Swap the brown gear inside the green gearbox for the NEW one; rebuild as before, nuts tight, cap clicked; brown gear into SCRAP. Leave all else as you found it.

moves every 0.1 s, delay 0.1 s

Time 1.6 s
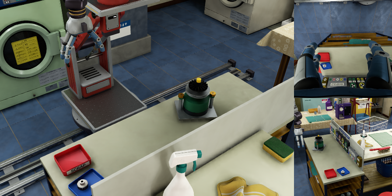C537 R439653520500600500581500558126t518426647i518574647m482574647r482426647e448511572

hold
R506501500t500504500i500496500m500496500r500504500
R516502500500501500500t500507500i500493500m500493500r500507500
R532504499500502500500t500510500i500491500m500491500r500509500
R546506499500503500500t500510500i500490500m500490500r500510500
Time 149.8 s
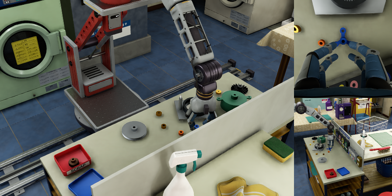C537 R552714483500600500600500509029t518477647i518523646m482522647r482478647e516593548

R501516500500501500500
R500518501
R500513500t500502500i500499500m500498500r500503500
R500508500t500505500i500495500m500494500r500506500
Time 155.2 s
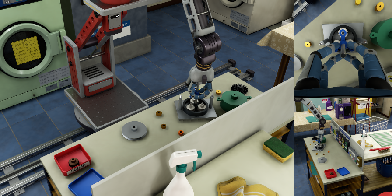C537 R553701516498598518600501508018t518484647i518518647m482508644r482491644e520566555

R500512500
hold
R500500500500500500500
hold
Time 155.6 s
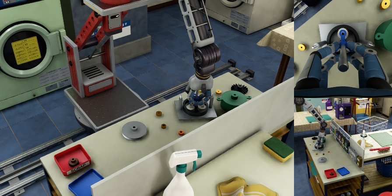C537 R553707516498598521600500508018t518484647i518518647m482508644r482491644e521573554

hold
R500501500
R500503500
R500505500
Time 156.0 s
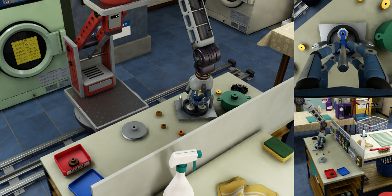C537 R553708516498598521600500508018t518484647i518518647m482508644r482491644e521573553

R500505500
R500505500
R500505500
R500505500
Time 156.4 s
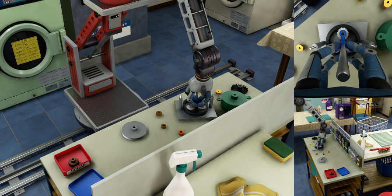C537 R553710516498598521600500508018t518484647i518518647m482508644r482491644e521575553

R500503500
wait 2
Rt500503499i500494498
Rt500501499i500498499
Rt500499500i500501500
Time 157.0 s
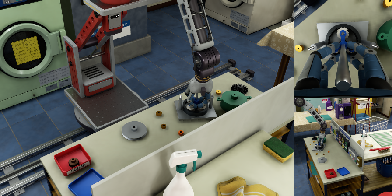C537 R553711516498598521600500508019t518483647i518518647m482508644r482491644e521576553

Rm500501500r500499500
Rt500499500i500501500m500502500r500498500
Rt500499500i500501500r500498500
Rt500497500i500503500m500504500r500496500
Rt500495500i500506500m500510501r500492501
Ri500504500m500510502r500491502
Ri500501500m500509502r500492502
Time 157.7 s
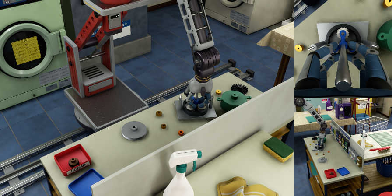C537 R553711516498598521600500508029t518479647i518523647m482515645r482485645e521576553

R500498500
R500490500
R500480500499500500500i500499499
R500468500495500500500m500501500r500499500
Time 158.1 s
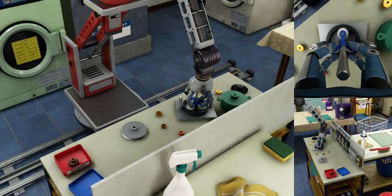C537 R553708516498598521600500508030t518477647i518523647m482521647r482479647e521575553

R500460501491500499500
R500456502487500499500
R500456502486500499500
R500457501490500500500
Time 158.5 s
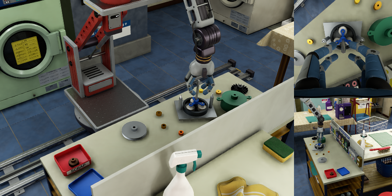C537 R553691516500600506600500508029t518477647i518522646m482522647r482478647e520557559

R497462499t500501499i500499500m500499500
R488477492500502500500
R477493483501505500500t500501500
R467511475501507500500
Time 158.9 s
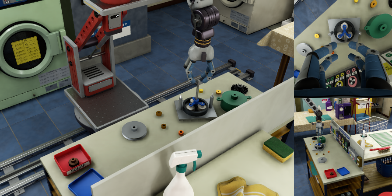C537 R550678514500600500600500506028t518478646i518522646m482522647r482478647e516542564

R460524471500508500500
R458532470500508500500
R459536471500508500500
R462540472499508500500
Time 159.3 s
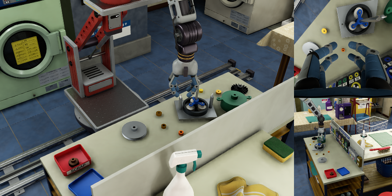C537 R533689502500600501600500495027t518478647i518522646m482521647r482478647e508549555

R465542474499507501500
R471544479500506501500
R477543484500505500500
R486535490
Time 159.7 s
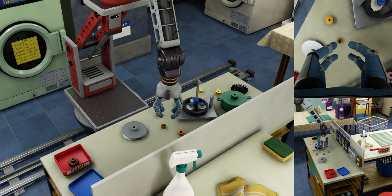C537 R519707492500600501599500485027t518478647i518522646m482521647r482478647e500566545

R493523495499501500500
R498512499
R500504500
hold
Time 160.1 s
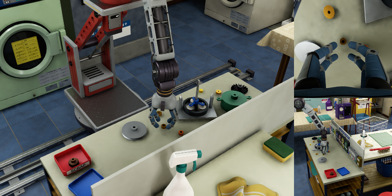C537 R517716490500600500599500483027t518478647i518522646m482521647r482478647e498576541

hold
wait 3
R500508500
R500516500
R500518500
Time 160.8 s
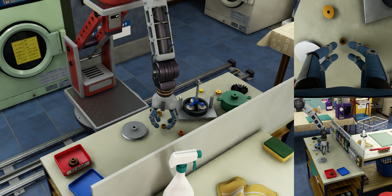C537 R517717490500600500599500483027t518478647i518522646m482521647r482478647e498577541

R500513499t500502500i500499500m500498500r500502500
Rt500506500i500496500m500495500r500505500
R500502499t500509500i500492500m500492500r500509500
R500500500t500506500i500490500m500495500r500510500
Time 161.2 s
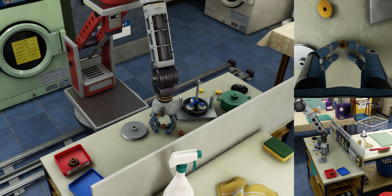C537 R517723490500600500599500483024t518481647i518520646m482520647r482480647e499582540

Ri500499500m500495500r500505500
Ri500498499m500499499r500501499
Rt500509496i500490496m500491496r500508496
Rt500515494i500479492m500483492r500517492
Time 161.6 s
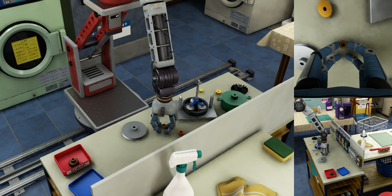C537 R517722490500600500599500483017t518485647i518518647m482513646r482488646e499582540

Rt500519491i500474488m500478489r500521489
Rt500518492m500484492r500516492
Ri500474488
R500499500
R500493500
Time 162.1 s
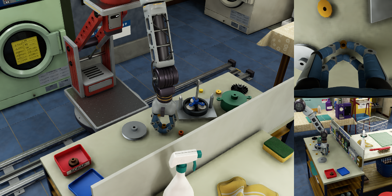C537 R517723490500600500599500483014t518487647i518516646m482506643r482495643e499582540

R501485500
R503472502
R506462505
R514452510
